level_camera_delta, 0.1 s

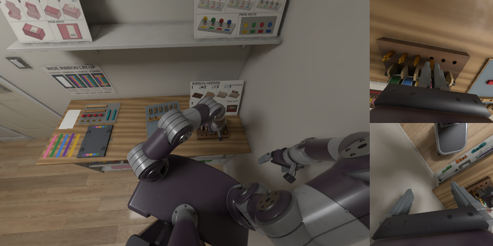R 417 610 130, 0 100 0, -93 0 36, 94. L 205 845 424, -1 98 18, -100 0 -6, 10. Base. Head 21 59. Camera 917, 0 86 51, 100 0 0

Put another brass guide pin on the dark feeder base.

R500500500500500500500 L501505500500500500490 B500500500
